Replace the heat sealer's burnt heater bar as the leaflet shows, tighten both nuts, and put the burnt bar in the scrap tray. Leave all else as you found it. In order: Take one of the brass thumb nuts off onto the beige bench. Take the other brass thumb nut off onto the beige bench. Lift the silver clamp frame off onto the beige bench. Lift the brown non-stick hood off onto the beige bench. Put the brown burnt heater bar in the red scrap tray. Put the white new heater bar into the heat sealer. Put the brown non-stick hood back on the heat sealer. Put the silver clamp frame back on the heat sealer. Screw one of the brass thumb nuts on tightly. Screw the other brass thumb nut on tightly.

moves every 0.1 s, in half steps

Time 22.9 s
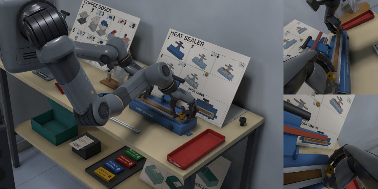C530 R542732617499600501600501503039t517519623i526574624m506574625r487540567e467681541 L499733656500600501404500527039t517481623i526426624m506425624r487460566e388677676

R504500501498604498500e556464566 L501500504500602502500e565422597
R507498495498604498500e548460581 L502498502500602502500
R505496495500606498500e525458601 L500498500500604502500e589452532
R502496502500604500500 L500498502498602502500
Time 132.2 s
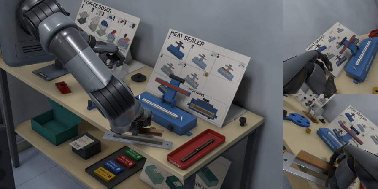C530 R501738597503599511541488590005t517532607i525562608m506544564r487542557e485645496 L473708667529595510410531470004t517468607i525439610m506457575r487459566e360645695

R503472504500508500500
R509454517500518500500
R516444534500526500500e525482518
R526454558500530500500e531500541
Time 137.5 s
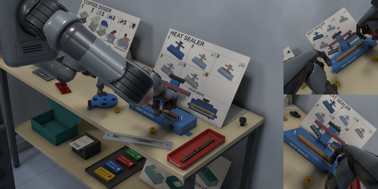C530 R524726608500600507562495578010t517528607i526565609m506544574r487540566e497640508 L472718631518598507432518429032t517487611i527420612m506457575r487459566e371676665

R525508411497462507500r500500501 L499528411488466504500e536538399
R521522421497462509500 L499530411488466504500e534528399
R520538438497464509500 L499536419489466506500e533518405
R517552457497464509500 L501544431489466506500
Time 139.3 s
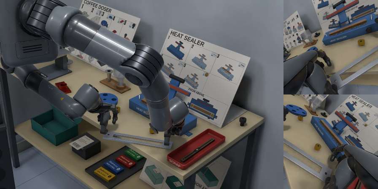C530 R529741590490599502524500597028t517516609i527578611m506544575r487540567e503629512 L471742604510599498476500403032t517487611i527420612m506457575r487459566e384682627

R499518504 L500520498
R498518502500498500500 L502518498500498500500
R500516502 L502516500e509500505
R500514500 L500514500e510502511
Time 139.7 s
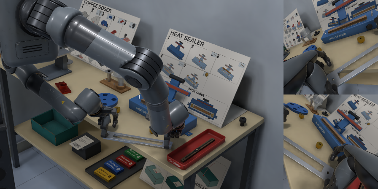C530 R529745591490599502523500597033t517512610i527580612m506544575r487540567e503632514 L472746604510599498477500403032t517487611i527420612m506457575r487459566e386682627

R500512502 L500512500e510502512
R500510500 L500510500e510502512
R500510500 L498510500e510502511
R500510500 L500510500e507502507
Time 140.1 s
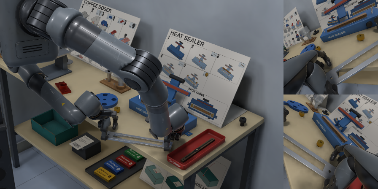C530 R528748591490599502523500597033t517512610i527580612m506544575r487540567e503634514 L472748604510599498477500403032t517487611i527420612m506457575r487459566e388683629

R500508500 L500508500
R500506500 L500506500
R500504500 L500504500
L500502500
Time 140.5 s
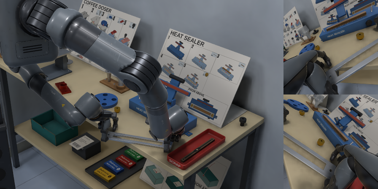C530 R529749591490599502523500597033t517512610i527580612m506544575r487540567e502635515 L472750604510599498477500403033t517487611i527420612m506457575r487459566e388683629

hold
hold
R500504500t500506497i500495497 L500504500t500495497i500506497
R500508500t500512497i499489497 L500508500t500489497i499511497
Rt500502500i500499500 Lt500495499i500501500
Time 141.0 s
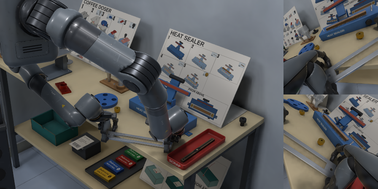C530 R529750591490599502523500597029t517515609i527577610m506544575r487540567e502636515 L472751604510599498477500403028t517485609i527423610m506457575r487459566e389683629

Rt500505499i500495498m500500498r500500498 Lt500498499i500501499m500500499r500500499
Rt501509498i500492497m500500497r500500497 Lt501494498i500506497m500500497r500500497
Rt501512496i499489495m500500497 Lt501490497i499511495
Rt501511497m500500497r500500497 Lm500500497r500500497
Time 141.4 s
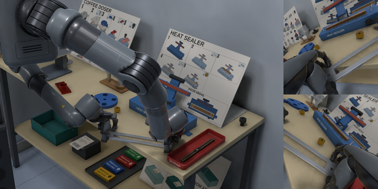C530 R529750591490599502523500597024t517519608i526574609m506544572r487540564e502636515 L472751604510599498478500403024t518482608i526426608m506457572r487459564e389683629

Rt501512497i499489496m500500497r500500497 Lt501488497i499511497m500500497r500500497
R500496502i499489497m500500497r500500497 L500494500m500500497
R500492500m500500497r500500497 L500490500m500500497r500500497
R500486500 L498486500m500500497
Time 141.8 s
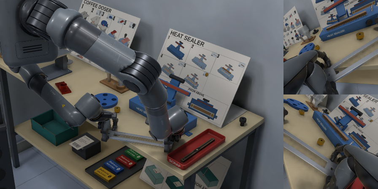C530 R529750591490599502523500597024t517519608i526574608m506544568r487540561e502635515 L472750604510599498478500403023t517481608i526426608m506457568r487459561e388683629

R498482500m500500497r500501497 L498484500m500500497r500499497
R498480500 L498480500
R500476500m500500497r500501498 L500476500m500499498r500499498
R500474500 L500474500
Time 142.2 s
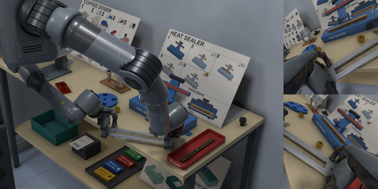C530 R528746591490599502523500597024t517519608i526574609m506544565r487541558e503632513 L472746604510599498478500402023t517481608i526426608m506457566r487458558e387683629

R500474500 L500476500
R500480500m500501499r500501499 L500480500m500499498r500499499
R500484500 L500484500
hold
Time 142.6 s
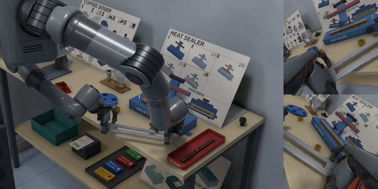C530 R528741591490599502523500597024t517519608i526574609m506545563r486542557e504628512 L472741604510599498478500402024t517481608i526426609m506455563r486457557e386683629

hold
hold
R500498500500498500500 L500498500
hold
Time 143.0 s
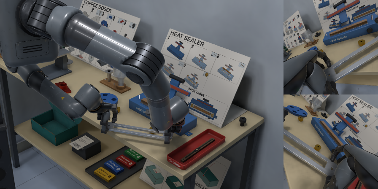C530 R529740591490599502523500597024t517519608i526574609m506545563r486542556e504628512 L472741604510599498478500402024t517481608i526426609m506455563r486457556e386683629

hold
R500492498500500500500 L500492502500504500500
R499482496500504500500 L501482506500506500500
R501466496500510500500 L505466517500512500500
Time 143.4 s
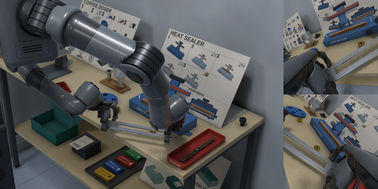C530 R529738590490599502525500597024t518519608i526574609m506545563r486542556e504626511 L472738605510599498475500403024t517481608i526426609m506455563r486457556e386683630

R502456500500516500500 L512456535500518500500e493502542
R511454514500522500500 L524456559500524500500e498502559
R517464530500526500500 L534464580500528500500e499500569
R524478545500526500500 L542476592500528500500e502496573
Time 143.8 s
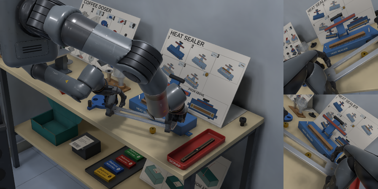C530 R531729594491599504542500591024t518519608i526574609m506545563r486542556e502623507 L478730619509599495458500409024t518481608i526426609m506455563r486457556e385683642

R527492550500524500500 L547490596500526500500e506492572
R527498554500522498500 L548498595502524500500e510488569
R525500555500520498500 L548498593502524500500e511484565
R523502555500522500500 L548500593500524498500e513482565
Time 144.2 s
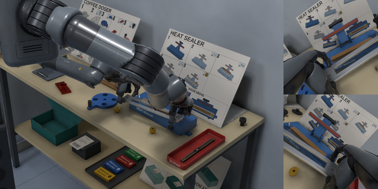C530 R537729605491599506555500583024t517519608i526574609m506545563r486542556e504629513 L488729637508600495444500417024t518481608i526426609m506455563r486457556e388681656

R523504553500522500500 L547504587500522498500e514482559
R520506545502518498500 L541508576500518498500e516484548
R517508538502512498500 L535510561500514500500
R510512525500506498500 L523512539500510500500
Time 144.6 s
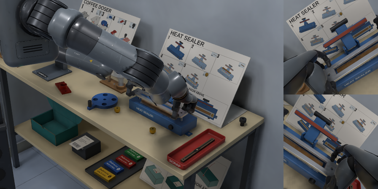C530 R541730615492599507567500575024t517519608i526574609m506545563r486542556e504635521 L497731654507599493434499425024t518481608i526426609m506455563r486457556e391677667

R506510513500504498500 L512512520
R501506504
hold
hold
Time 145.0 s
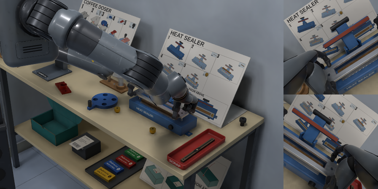C530 R542732617493600507568500573024t517519608i526574609m506545563r486542556e504638523 L499733656507599493432499426024t518481608i526426609m506455563r486457556e392677668

R500500500 L500500500
L500502500500502500500
L503506504500504498500
R500502502498502498500 L503510506499504496500
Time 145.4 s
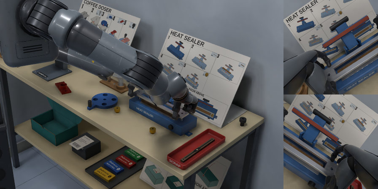C530 R542732617493600507568500573024t517519608i526574609m506545563r486542556e504638523 L500734657508599492431500427024t518481608i526426609m506455563r486457556e392677668

R500506502 L501512504
R498510500 L500512502
R500510500 L500510500
R500510500 L500508498
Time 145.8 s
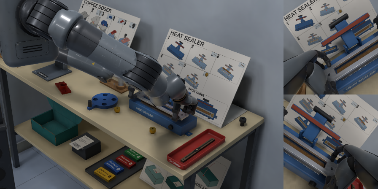C530 R543734617494600506569500572024t517519608i526574609m506545563r486542556e503639524 L500736657509599492431500427024t518481608i526426609m506455563r486457556e392677668

hold
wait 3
L500500500
L500500500500502500500
R500504498e503496504 L500502498
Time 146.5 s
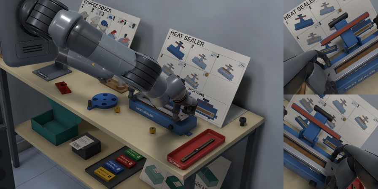C530 R542735617494600506569500572024t517519608i526574609m506545563r486542556e503640524 L500737657509599492431500428024t518481608i526426609m506455563r486457556e392677668

R499508496 L500504498
R500508498 L500508498
R500510498 L500510500
R500512498 L500510500500502500500
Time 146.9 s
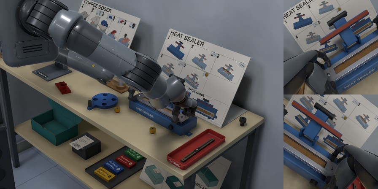C530 R542737617494600506569500572024t517519608i526574609m506545563r486542556e503641525 L500739657509599492431500428024t518481608i526426609m506455563r486457556e392677667

R500510500 L500510500
hold
R500500498
hold
Lt499489497
R500500500500500500500t500509498i499492498 L500500498500500500500t499491498i499509498
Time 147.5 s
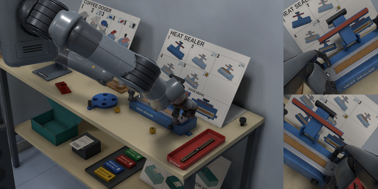C530 R542738617494600506569500572024t517519608i526574609m506545563r486542556e502642525 L500740657508599492431500428024t518481608i526426609m506455563r486457556e392677667

Rt500503499i500497499 Lt500497499i500503499
Rt500499500i500501500 Lt500501500i500499500
Rt500498500i500501500 Lt500502500i500499500
Rt500498500i500502500 Lt500502500i500498500
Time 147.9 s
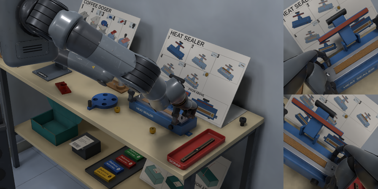C530 R542738617494600506569500572027t517517608i527576609m506545563r486542556e502642525 L500740657508599492431500428027t517483608i527424609m506455563r486457556e392677667

Rt500497500i500502500 Lt500503500i500498500
Rt500495503i500504503m500500502r500499502 Lt500504503i500496503
Rm500499505r500499505
Rt500498502m500500506r500499505 Lm500501503r500501502
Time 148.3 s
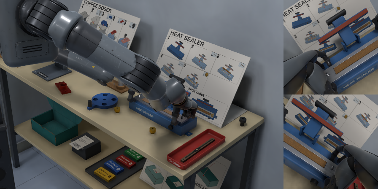C530 R542738617494600506569500572033t517513610i527580611m506544567r487541560e502642525 L500740656509599492431500428032t517485610i527420612m506455563r486457556e392677667

Rm500500506r500499506 Lt501502501
Rm500500506r500499505 L498502500t501503501r500501502
R500494498t500499500m500499505r500499504 L498496500
R498484498 L498486500t500503501
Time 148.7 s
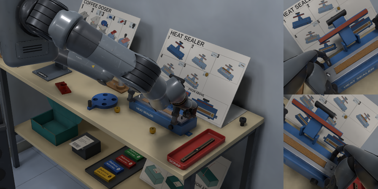C530 R542737616494600506569500572033t517513610i527580612m506544574r487540566e502641525 L499739656508599492431500428033t518488611i527420612m506456566r487458559e392677667

R497466496r500500501 L495466497t500501500m500500501r500500501
R492450489m500500501 L490450491t499500500m500500505r500501504e490494512
R488444476 L477444486t499499499m500500506r500501505
R484446468 L467446483m500500506r500501505
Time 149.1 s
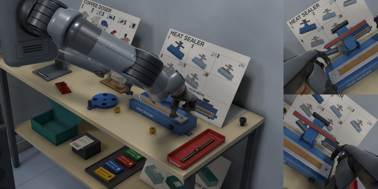C530 R540727613494600506569500572033t517512610i527580612m506544575r487540566e504635519 L496728654509599492431500428033t517488611i527420612m506456571r487459563e389676669

R487460470 L469460487m500500504r500500504
R493474481 L482474491m500500503
R499490492 L493490495
Lr500500501
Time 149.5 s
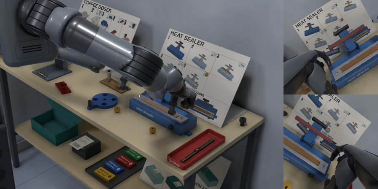C530 R539722609494600506569500572033t517512610i527580612m506544575r487540566e503630513 L493724653509599492431500428033t517487610i527420612m506456575r487459566e385676669

hold
hold
hold
hold
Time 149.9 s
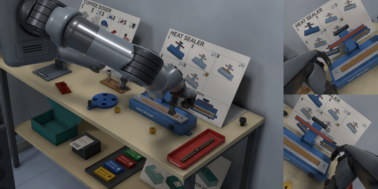C530 R539722609494600506569500572033t517512610i527580612m506544575r487540566e504630513 L493724653508599492431500428033t517487610i527420612m506456575r487459567e386676669

Lt500501501i500499501m500500501
Lt500504506i500494507m500499511
Lt500513512i501484512m500486533
Lt500521511i502479510m500456546
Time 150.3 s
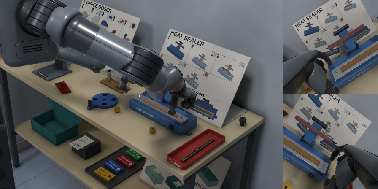C530 R539722609494600506569500572033t517512610i527580612m506544575r487540566e504630513 L493724653508599492431500428051t517496620i528406623m506450599r487459567e386676669

Lt500519506i501484504m500443536
Lm500453515
Lt500505499i500498499m500475501
Lt500503499
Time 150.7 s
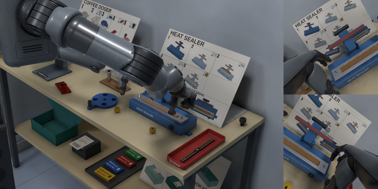C530 R539722609494600506569500572033t517512610i527580612m506544575r487540566e504630513 L493724653508599492431500428096t517511622i529395624m506396625r487459567e386676669

hold
Li500499500
hold
Ri500501501
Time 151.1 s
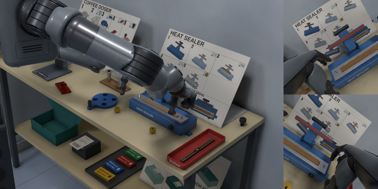C530 R539722609494600506569500572033t517512610i527580612m506544575r487540566e504630513 L493724653508599492431500428096t517513622i529394623m506393624r487459567e386676669

Rt500497506i500506507m500501510
Rt500488511i501515512m500510530
Rt500480511i502519510m500538545
Rt500479506i501514505m500553538
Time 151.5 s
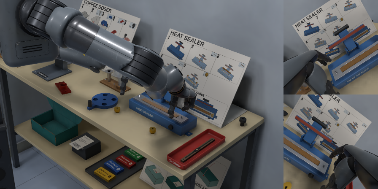C530 R539722609494600506569500572070t517496622i528600624m506565616r487540566e504630513 L493724653508599492431500428096t517513622i529394623m506393624r487459567e386676669

Rm500547518
Ri500505499m500528502
Rm500514499
hold
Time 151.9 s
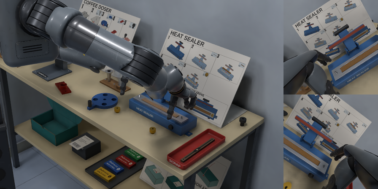C530 R539722609494600506569500572096t517488622i529606624m506605625r487540566e504630513 L493724653508599492431500428096t517513622i529394623m506393624r487459567e386676669

hold
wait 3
R496500501t500510502i500497501m500497500 L496500501500498500500t500490502i500503501m500504500
R492500499500498500500t500516502i499492501m500491500 L494500499t500484502i499508501m500509500
R484502501500494498500t500517502i499489501m500488500 L487502494500494502500t500483501i499511501m500512500
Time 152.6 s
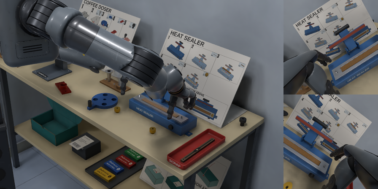C530 R538722609494600506569500573090t517496623i529602625m506603625r487540566e503630513 L492724653509599492432500427090t517504623i529398625m506397624r487459567e385676669

R478504500500492498500t500513500i499488500m500489500 L481502493501490504500t500486500i499512500m500512500
R470504501500488498500t500512500i499488500m500488500e502494500 L474502490503488504500t500487500i499511500m500512500
R464504500498486498500t500513500i499488500m500488500e502494498 L470504489503484504500t500490500i499511500m500512500
R456504501498484498500i499488500m500488500e497502494 L467504487503482504500t500491500i499512500m500512500
